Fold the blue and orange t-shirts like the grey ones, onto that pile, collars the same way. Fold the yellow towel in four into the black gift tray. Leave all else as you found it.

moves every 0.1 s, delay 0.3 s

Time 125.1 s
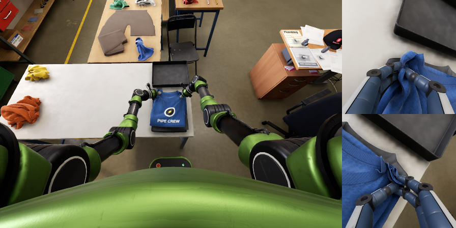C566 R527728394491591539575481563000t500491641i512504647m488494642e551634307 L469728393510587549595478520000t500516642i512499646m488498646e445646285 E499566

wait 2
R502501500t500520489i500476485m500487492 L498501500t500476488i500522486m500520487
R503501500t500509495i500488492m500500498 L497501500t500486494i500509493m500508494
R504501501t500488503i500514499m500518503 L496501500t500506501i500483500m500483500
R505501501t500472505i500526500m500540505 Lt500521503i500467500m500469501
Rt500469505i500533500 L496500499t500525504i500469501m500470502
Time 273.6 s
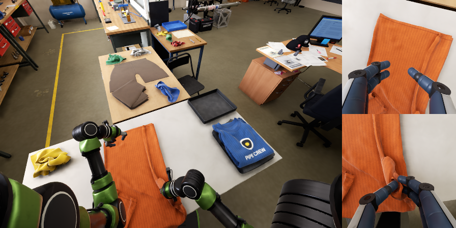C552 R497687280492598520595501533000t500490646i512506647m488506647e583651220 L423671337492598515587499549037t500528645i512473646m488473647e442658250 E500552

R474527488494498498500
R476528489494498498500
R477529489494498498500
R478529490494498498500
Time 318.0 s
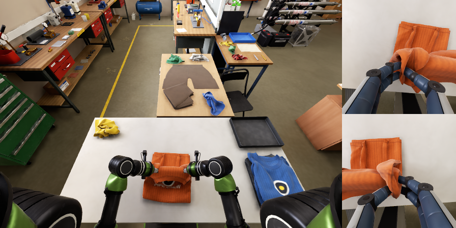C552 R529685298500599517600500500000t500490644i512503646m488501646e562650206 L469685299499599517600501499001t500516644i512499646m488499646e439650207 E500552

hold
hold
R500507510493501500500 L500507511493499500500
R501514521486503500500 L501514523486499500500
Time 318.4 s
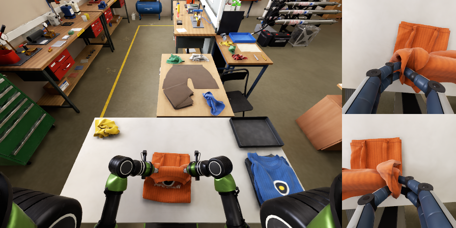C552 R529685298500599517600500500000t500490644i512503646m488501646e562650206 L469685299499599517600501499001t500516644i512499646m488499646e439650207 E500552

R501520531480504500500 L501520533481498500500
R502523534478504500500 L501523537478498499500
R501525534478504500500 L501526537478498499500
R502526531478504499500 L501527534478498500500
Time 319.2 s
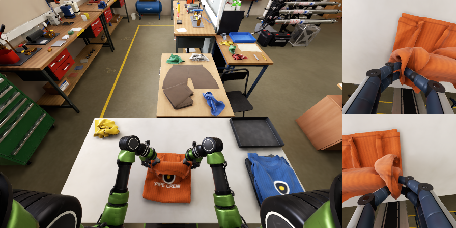C552 R529695310500599486600499494000t500490644i512503646m488501646e556657233 L470696312500599486600500502001t500516644i512499646m488499646e444658235 E500552

R501537527477506497500 L501537529477497502500
R501536524478506497500 L501536526478497502500
R501534520481505498500 L501534522481497502500
R501531516483504498500 L500532518483497501500
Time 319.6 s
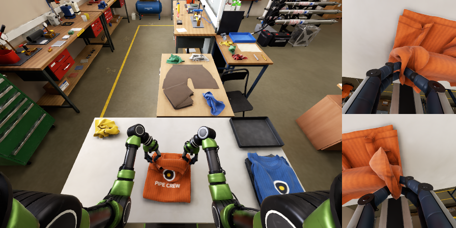C552 R530708321500590457599493487000t500490644i512503646m488501646e554657259 L470708324500590457600502505001t500516644i512499646m488499646e446656264 E500552

R501529513485503498500 L500529515485498501500
R501526511487503497500 L500526512487498501500
R501518507491502498500 L500517507491499501500
L500509502
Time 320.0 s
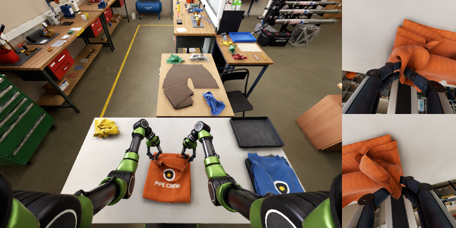C552 R530718326500579439598488484000t500490644i512503646m488500646e553653273 L471718330500579439600506507001t500516644i512499646m488499646e447651279 E500552

hold
hold
hold
hold
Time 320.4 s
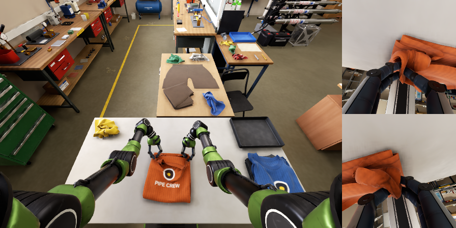C552 R530725329500571429597484483000t500490644i512503646m488500646e552647286 L471725333500571429599508508001t500516644i512499646m488499646e448642295 E500552

hold
R501499506499502499500 L499499505500498501500
R502498511498504498500 L499497510499496501500
R503497515498505498500 L498496513499495502500
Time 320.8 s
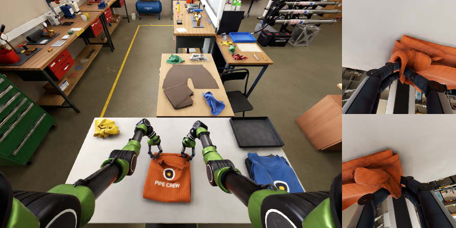C552 R530725329500571430597484483000t500490644i512503646m488500646e552647287 L471725333500571429599508508001t500516644i512499646m488499646e448642296 E500552

R503497516498506498500 L498496515499495501500
R503496518498506498500 L498497515499495501500
R503496517498506498500 L498496514499495501500e498457545
R503496512 L498496509e499464536
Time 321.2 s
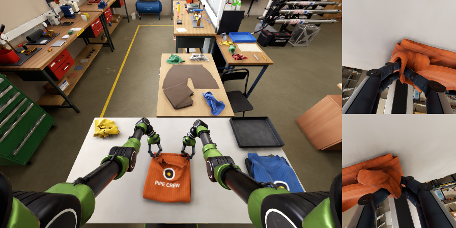C552 R531725333498569428596482480000t500490644i512503646m488500646e553644293 L470725336502570429599509512001t500516644i512499646m488499646e448637302 E500552

L498496503500498501500
L499497499
Le500497502
hold
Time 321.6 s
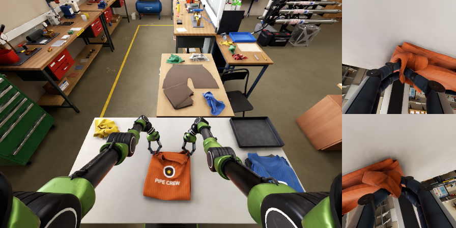C552 R532724338495568427595479475000t500490644i512503646m488500645e553639299 L470724340505569428598510516001t500516644i512499646m488499646e447628312 E500552

R500499498
hold
hold
R500499499501500500500t500527483i500478487 L500498498501500500500t500472486e500511490
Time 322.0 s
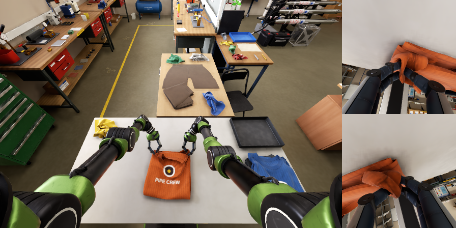C552 R532724338495568427594479474000t500490644i512503646m488500645e553639299 L470724341505569428598510517001t500516644i512499646m488499646e447625314 E500552

R500498499502500500500t500517490i500489492m500491493 L500498498502500500500t500481491i500511492m500509493e499521481
R500498499502499500500t500496499i500510499m500513500 L499498498502501500500t500500499i500489499m500488500e499522478
R501498499503499500500t500480501i500523500m500523501 L499497498502501500500t500514501i500475500m500477501e499517482
R501498500t500476502i500527501m500527502 L499496499502501500500t500518502i500471501m500473501e499511488
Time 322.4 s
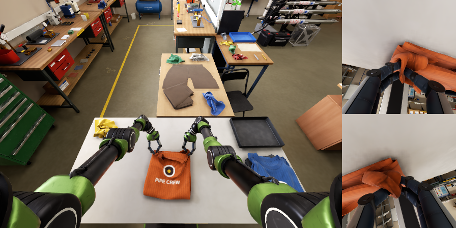C552 R532724338495568427594479474000t500490644i512503646m488500645e553639299 L470724341505569428598510517001t500516644i512499646m488499646e447626313 E500552

R501498502503499500500i500520501m500523501 L499497499503501500500t500516502m500478501e500507492
R501498503t500492501m500512501 L499497500t500506501i500490500m500489500e500504495
R501497504503499500500t500499500i500503500 L499497501502500500500m500497500e499502497
R501497504m500501500 L499496502503500500500t500499500e499502499
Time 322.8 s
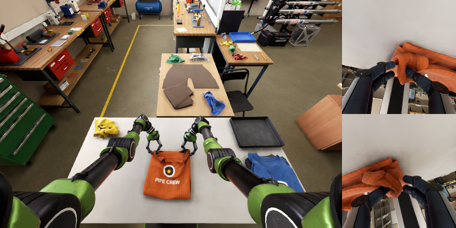C552 R532723339496570429595480475035t500472645i512525646m488523646e554641297 L470723342504571430598510516037t500529645i512475646m488476646e447634305 E500552

R501496505503499501500t500501500 L499496503503501500500i500501500e499501498
R502494508507498501500 L498494507507502500500e500507491
R503490512512496501500 L497490511511503500500
R503485515515494501500 L497485515514504500500
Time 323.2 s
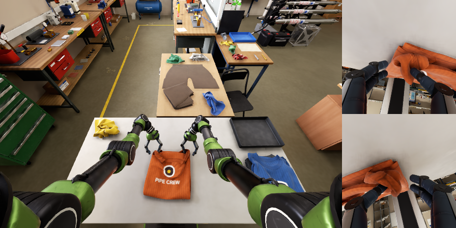C552 R532723340496572431595481475045t500468645i512531646m488531647e553641296 L469723342504573432598509516046t500532645i512469646m488469646e447636303 E500552

R503482515517493501500 L497482516515504501500
R503480513518493501500 L497480514516505500500
R504480510519493502500 L497479511518505499500
R504478507519493503500 L497478508519506498500
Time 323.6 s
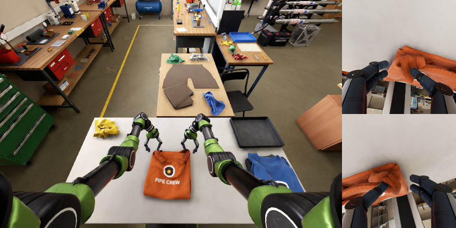C552 R533721344498579439596485477045t500469645i512531646m488531647e554643293 L468721346502580440599508514045t500532645i512470646m488469646e447640297 E500552

R503477504520492503500 L497477506520506498500
R503475502520492503500 L497475504520506498500
R503476500519493502500 L498475502519505498500
R502482499513495502500 L499482500513504498500
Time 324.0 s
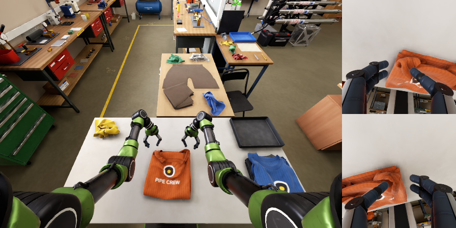C552 R534714349500591460598492483045t500469645i512531646m488531647e554649282 L467714352500591460600504508045t500532645i512470646m488469646e446647286 E500552

L499490499507502499500
hold
hold
hold
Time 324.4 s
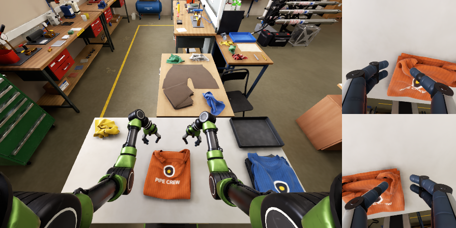C552 R535707351500598478599498489045t500469645i512531646m488531647e554653274 L467707354500598478600501503045t500532645i512470646m488469646e446651278 E500552

hold
hold
hold
R500499498 L501499498
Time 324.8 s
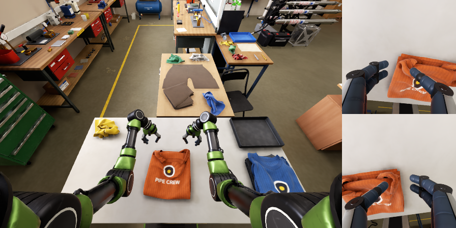C552 R535706351500598479599498490045t500469645i512531646m488531647e554653274 L466706353500598479600501503045t500532645i512470646m488469646e446651278 E500552

L501499498
hold
hold
R494499490503507499500t500504500i500496500m500496500 L505500489503493501500t500496500i500504500m500504500
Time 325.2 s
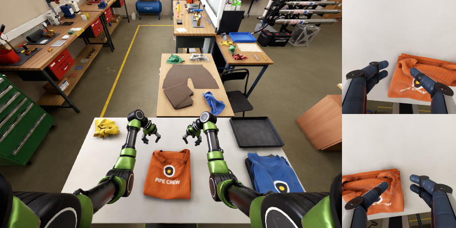C552 R535706351500598479599498490045t500469645i512531646m488531647e554653274 L467706353500598479600501503045t500532645i512470646m488469646e446651278 E500552

R489500482505513498500t500505500m500495500 L510500480505486502500t500495500m500505500
R484501474507518497500t500505500i500496500m500495500 L514501473507480502500i500505500
R483501472508520497500i500496500m500496500 L516501471508478503500t500499500i500501500m500501500
R484501473508521498500t500504499m500497499 L516503471508478503500t500492498i500506499m500506499
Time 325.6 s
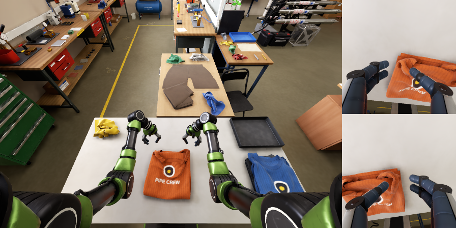C552 R534706349500598480599498486041t500471645i512529646m488529647e554653272 L468706351500598480600501507042t500530645i512472646m488471646e446652276 E500552

R485502474508521498500t500511497i500492499m500491498 L516504473508478502500t500498500i500502500m500503500
R485503475508520498500t500502500i500499500m500498500 L516505474508478502500t500492498i500506499m500506499
R485505475508520499500t500497501m500501501 L515506475508478501500t500502501i500499501m500499501
R485506474508520501500i500502501 L515507475508478499500t500502501m500499501
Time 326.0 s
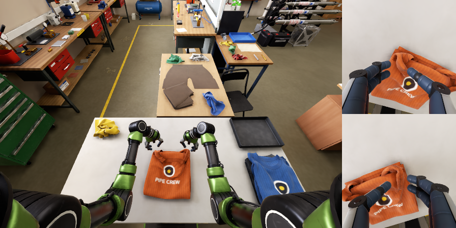C552 R529707342499599489593497464031t500476645i512525646m488524646e554657258 L473707343501599489595503531031t500524644i512476646m488476646e446656260 E500552

R486508472508520504500t500497501 L515510474508479496500
R487511472509519505500 L515513474509479495500i500499500
R487514472509519506500 L515516475509479494500
R488517473509519506500 L514519477509479494500
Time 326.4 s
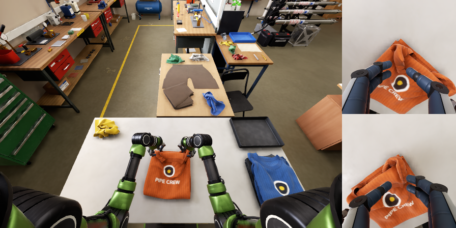C552 R523709332498600499580501441031t500475645i512524647m488523647e556658238 L478710334502600499582499557031t500524645i512476647m488476647e444658240 E500552

R489518475508518505500 L513519479509480494500
R493513482506513504500 L510514485507486496500
R496507490
hold
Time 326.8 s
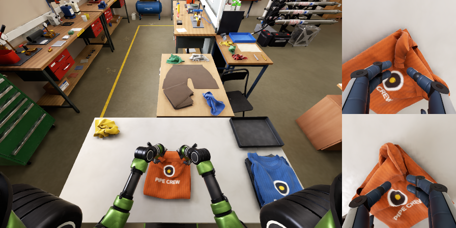C552 R519714324493599510565513425031t500475646i512524647m488523647e561656224 L483716328508599510566488574032t500525645i512476647m488476647e439657228 E500552

hold
hold
hold
hold
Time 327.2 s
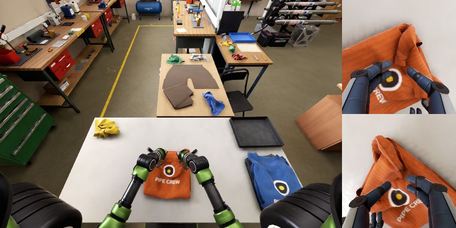C552 R518716322491599514560516422031t500475646i512524647m488523647e564655220 L485718326509599514561484578032t500525645i512476647m488476647e437656225 E500552

hold
L500500500
R500500500
hold
hold
